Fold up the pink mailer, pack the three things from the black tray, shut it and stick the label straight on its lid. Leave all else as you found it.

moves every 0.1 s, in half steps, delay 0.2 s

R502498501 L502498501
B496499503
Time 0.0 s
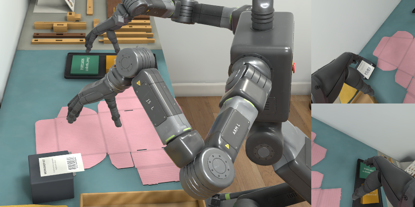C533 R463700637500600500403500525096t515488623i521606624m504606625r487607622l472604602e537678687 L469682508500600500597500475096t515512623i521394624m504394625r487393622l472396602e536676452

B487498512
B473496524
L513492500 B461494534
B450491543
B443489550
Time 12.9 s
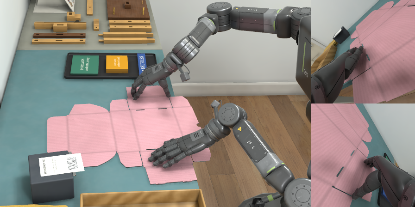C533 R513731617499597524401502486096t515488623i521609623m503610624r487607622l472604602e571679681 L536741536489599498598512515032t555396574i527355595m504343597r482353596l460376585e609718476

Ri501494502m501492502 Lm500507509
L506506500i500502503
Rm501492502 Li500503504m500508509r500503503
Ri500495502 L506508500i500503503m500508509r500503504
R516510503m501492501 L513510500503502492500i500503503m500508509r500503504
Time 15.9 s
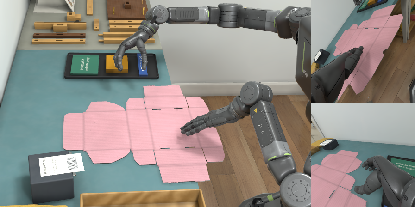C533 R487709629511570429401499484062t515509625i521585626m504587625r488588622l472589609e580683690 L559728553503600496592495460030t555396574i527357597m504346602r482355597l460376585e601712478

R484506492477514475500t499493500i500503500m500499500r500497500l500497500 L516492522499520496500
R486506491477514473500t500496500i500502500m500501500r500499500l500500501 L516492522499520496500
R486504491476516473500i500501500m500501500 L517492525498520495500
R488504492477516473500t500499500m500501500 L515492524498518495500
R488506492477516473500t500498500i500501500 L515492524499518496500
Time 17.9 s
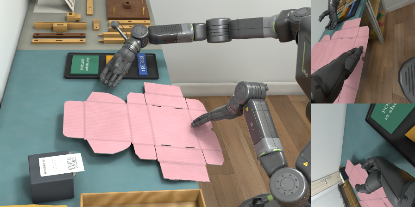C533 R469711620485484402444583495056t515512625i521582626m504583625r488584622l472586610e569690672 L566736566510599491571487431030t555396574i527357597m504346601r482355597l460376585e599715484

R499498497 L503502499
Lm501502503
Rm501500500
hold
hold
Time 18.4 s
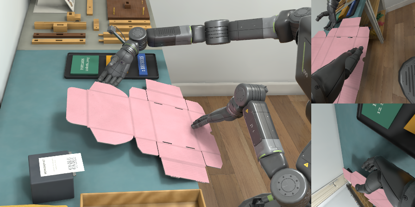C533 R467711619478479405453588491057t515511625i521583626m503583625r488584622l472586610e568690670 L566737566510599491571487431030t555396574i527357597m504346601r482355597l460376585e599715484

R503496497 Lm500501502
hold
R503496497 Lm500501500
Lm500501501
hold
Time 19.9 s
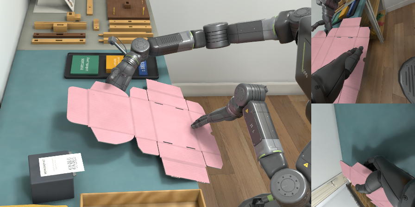C533 R469712595478479405453588491057t515511625i521583626m504583625r488584622l472586610e567693666 L566737566510599491571487431029t555396574i527357597m505347602r482355597l460376585e599715484

L485462512507484511500m500498498
L473474512510480514500m500497496
L458488513512476519500
L445502513514474522500m500499499
L440506515514474522500
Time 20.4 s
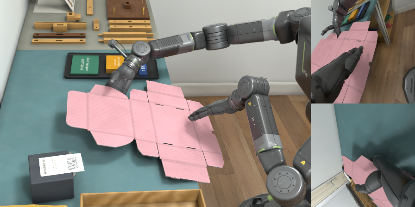C533 R469712592478479405453588491057t515511625i521583626m504583625r488584622l472586610e567693666 L561730569502600498581497442029t555396574i527357597m504348603r482355597l460376585e597716487

L439512513512476521500
L440522513510480520500e511516512
L452534509507486515500e513516506
L469540504506492508500
L484544499
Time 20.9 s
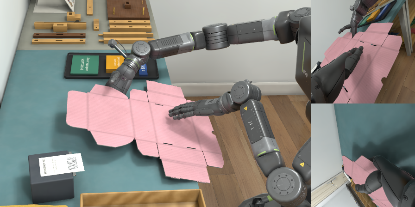C533 R469712593478479405453588491057t515511625i521583626m504583625r488584622l472586610e567693666 L543735573482598507590519462030t555396574i527357597m504347602r482355597l460376585e599720491

Ri501500500 L491540497
L495538496
L496538499
L499534497
Ri500498500 Li500501501m499504505
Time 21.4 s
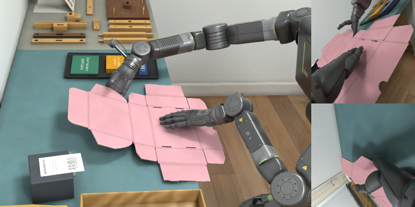C533 R470712593478479405453588491058t515511625i522584626m504584625r488584622l472586609e567693666 L540744573478597509590523463032t555396574i527355595m505344598r482354595l460376585e604724490

hold
Rm499499500l500500499 Li500503504
Li500504505m499506507r500503504
R509486499500496506500i499498500l501499500 Lm499507508
R522470499495488520500i499498499l501499500 Lm499507509r500504505
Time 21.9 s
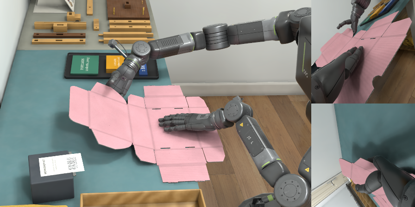C533 R469712593478479405453588491058t515511625i522584626m504583625r488584622l472586609e567693665 L539745573476597509589525463033t555396574i527354593m504342596r482352594l460376585e605725490

R533460503495484528500 Li500505506r500505506
R536458506493482532500 Li500506506m499508510r500506507
R536460506493480532500i500498500 Li500506507m499510511r500506507
R536464506495480532500m501499499l500499501 Li500506507m499511511r500506507
R540466507497482533500 Li500506507m499511511
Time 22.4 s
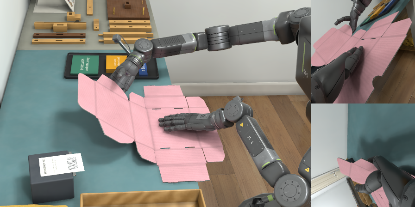C533 R477703594498471404435573479057t515511625i521583625m503584626r488584622l473585609e570697669 L539745573476597509589526463032t555396574i527355595m504344599r482354596l460376585e605725490

R542468508499482534500 Lr501506506
R544470507499482534500 Li500506506r501506506
R548472508501484534500i500500501r499499500l500501500
R552472507503486535500e520504528 Lm499510511
R557476507507490536500i500501500
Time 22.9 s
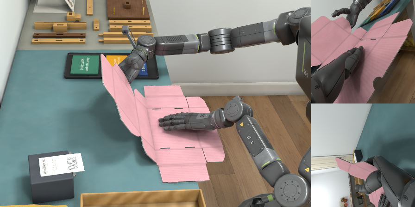C533 R488696596520472406422553468057t515511625i521582625m504584625r488585622l473585610e574701672 L539745573475596510589526463030t555396574i527356597m504345600r482355597l460376585e605724490

R559480507509492537500r500498500
R561484508509494537500r500497500 Lm499511512
R563490507507494536500m499498500
R566496506507496536500m499498501r501496500 Li500506506m500512512
R568502506504498537500m500500501 Lm500511511
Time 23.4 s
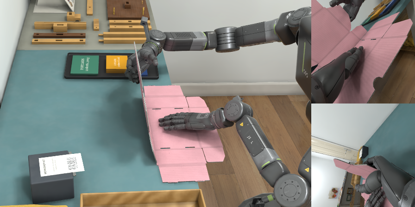C533 R505692598535489407410523463057t515511625i521583625m504583625r487585622l473586610e582703681 L539744573475596510589526463030t555396574i527357597m504345601r482355597l460376585e605725490

R568508506500498538500
R568516506498498537500e552530520 Li500506506m499512512
R566522506496500537500r500496499e556532517
R563526507496500537500l499500500 Li500506507
R563532507496498537500 Lm499513512
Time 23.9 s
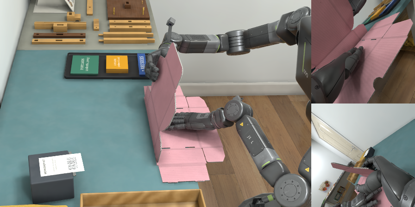C533 R521695600538501407407495462057t515511625i521583625m504583626r488584622l473586610e596711688 L539744573475596510589527463030t555396574i527357597m504346601r482356598l460376585e605724490

R560538504495498539500r500498500 Li500505506
R556544504495500539500 Lm499513512r500504505
R554550504497500535500r500499500l501500500
R554556504497498528500 Li501504504m499513513
R544548502498498518500 Lr501504504
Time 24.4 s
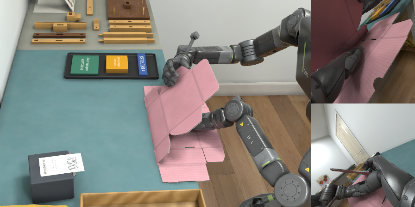C533 R538707603535511407416459464057t515511625i521583625m504583626r488582621l472586609e611722685 L539744573475596510589527463030t555396574i527357598m504346601r482356598l460376585e605725490

R523526500r500499500l500498500 Lr501503504
Rl499494501
Rl499492501 Lr500503503
R503506497501498496500r499493501l499491502 Li500504504m499514514r500503504
Rl498491502
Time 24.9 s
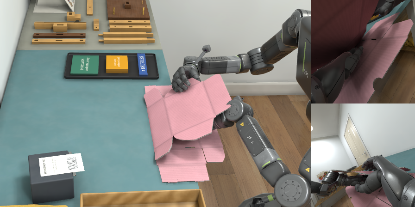C533 R543712603534513407421450465057t515511625i521583625m504583626r488587621l473591608e617726683 L539744573475596510589527463030t555396574i527357597m505346601r483355598l460376585e605725490

R489490494502500488500r499492500
R463460491505500474500r499491500l498490502e459466522 Lr500503503
R444442491506498464500l498491502 Lr500502502
R436440495505500460500l498494501 Li500503504m499514513r500501501
R439452500505502460500r500501500l499498501 Lr500502502
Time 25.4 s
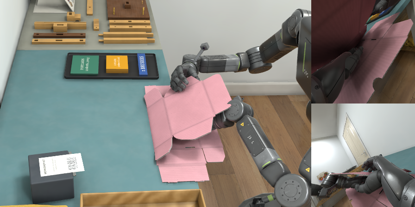C533 R539707602536511407417459463057t515511625i521583625m504583626r487580622l473583609e610721686 L539744573475596510589527463030t555396574i527357597m505346601r482355598l460376585e605724490

R439458505505502461500r501504500l498500500 Lr500502502
R439464511504500463500r501505500 Li500502503m499515514
R437470517504500463500l499501500 Lr500503502
R435476522503502465500 Li500503503
R435480530503502465500l500501500 Li500503502
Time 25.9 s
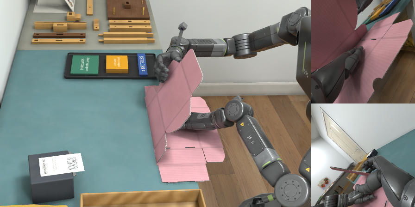C533 R523696604538501408408492462057t515511625i521583625m504583626r488583622l470581610e595710688 L539744573475596510589527463030t555396574i527356597m504346601r482355598l460376585e605724490

R434486539502500465500l500502500e456460493 Li500502502r501504504
R431492548498502463500l502503499e455462489 Li500503503
R434496558497502467500
R438500570496502469500 Lm499516514
R455502558499502485500 L506514496
